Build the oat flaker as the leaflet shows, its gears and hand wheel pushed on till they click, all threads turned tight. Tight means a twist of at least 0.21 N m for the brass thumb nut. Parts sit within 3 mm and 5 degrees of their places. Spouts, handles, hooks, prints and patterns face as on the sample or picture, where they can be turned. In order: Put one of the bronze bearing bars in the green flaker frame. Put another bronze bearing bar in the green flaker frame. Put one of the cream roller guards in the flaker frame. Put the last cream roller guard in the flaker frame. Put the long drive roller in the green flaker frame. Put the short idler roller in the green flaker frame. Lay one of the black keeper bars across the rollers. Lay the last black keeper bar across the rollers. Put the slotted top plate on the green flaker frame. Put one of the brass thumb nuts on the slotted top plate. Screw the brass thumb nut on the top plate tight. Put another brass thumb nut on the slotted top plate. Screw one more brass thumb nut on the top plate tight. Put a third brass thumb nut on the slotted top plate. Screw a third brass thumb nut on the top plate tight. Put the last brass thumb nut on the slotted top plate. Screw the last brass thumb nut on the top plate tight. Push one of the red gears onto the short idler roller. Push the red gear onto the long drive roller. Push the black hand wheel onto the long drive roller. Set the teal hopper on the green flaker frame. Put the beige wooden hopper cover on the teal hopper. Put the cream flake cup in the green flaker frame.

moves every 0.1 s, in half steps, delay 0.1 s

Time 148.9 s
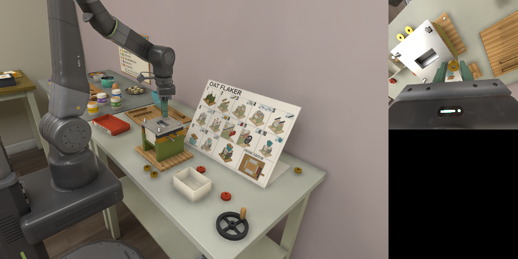C528 R472602481499600500459500591033e415485439

R500500498500570500500
R500500500500610500500
R500500498500618500500
R500500498500618500491
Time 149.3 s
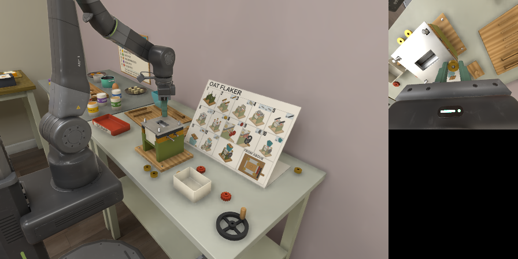C528 R472602481499600500507500600026e415485439

R500498498498618500500
R500498498498616500500
R500500498500616500500
R500500498500618500500
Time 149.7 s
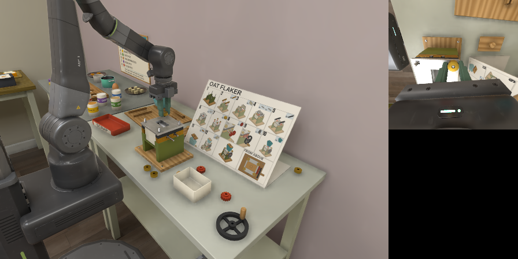C528 R472602481500600500582500557026e415485439

R500500496500618500500
R500500496500618500500
R500500496500618500500
R500500496500616500500
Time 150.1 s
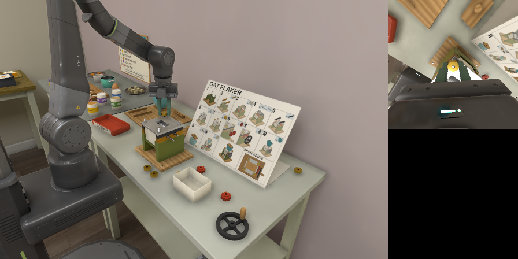C528 R472602481500600501596500471026e415484439

R500500496500616500500
R500500496500618500500
R500498496500618500500
R500498496500618500500
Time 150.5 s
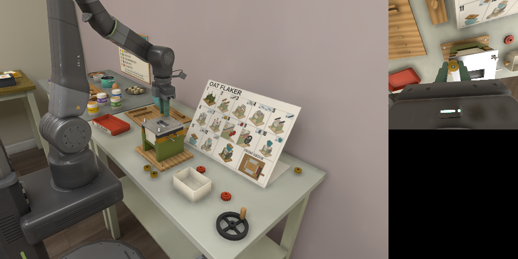C528 R472603481501600500537500407026e415484439

R500498496500618500500
R500498496500616500500
R500500496500616500500
R500500496500618500500
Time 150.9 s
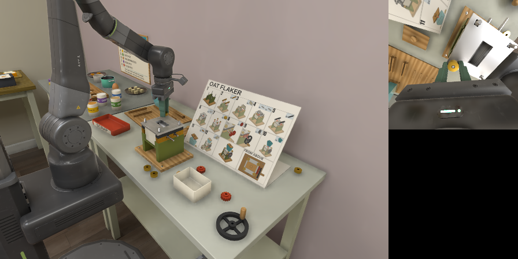C528 R472603481500600500451500413026e415485439

R500500496500618500500
R500500496500618500500
R500500496500618500500
R500498496500618500500
